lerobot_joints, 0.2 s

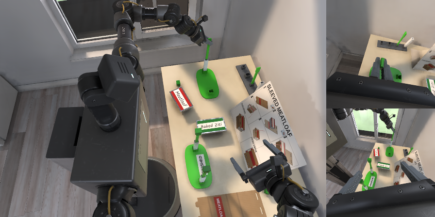R joints 90 37 -64 101 -63 39 -127, 486 -65 464, -24 82 -52, 88 41 23, 110. L joints 98 103 -103 112 -40 -13 -82, 452 636 272, 72 8 -69, 11 -99 0, 6. Torso joints 837. Camera 248 -298 1183, -5 49 -87, 100 0 -6
{"right_j1.pos": 90.0, "right_j2.pos": 36.7, "right_j3.pos": -63.6, "right_j4.pos": 100.8, "right_j5.pos": -63.3, "right_j6.pos": 39.1, "right_j7.pos": -127.4, "right_grip.pos": 100, "left_j1.pos": 98.2, "left_j2.pos": 103.3, "left_j3.pos": -102.8, "left_j4.pos": 111.8, "left_j5.pos": -40.3, "left_j6.pos": -13.3, "left_j7.pos": -82.0, "left_grip.pos": 6, "t1.pos": 836.8}

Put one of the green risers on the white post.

{"right_j1.pos": 90.0, "right_j2.pos": 36.7, "right_j3.pos": -63.7, "right_j4.pos": 100.7, "right_j5.pos": -63.3, "right_j6.pos": 39.1, "right_j7.pos": -127.4, "right_grip.pos": 100, "left_j1.pos": 96.9, "left_j2.pos": 103.0, "left_j3.pos": -105.7, "left_j4.pos": 111.2, "left_j5.pos": -36.1, "left_j6.pos": -13.7, "left_j7.pos": -83.1, "left_grip.pos": 0, "t1.pos": 836.8}
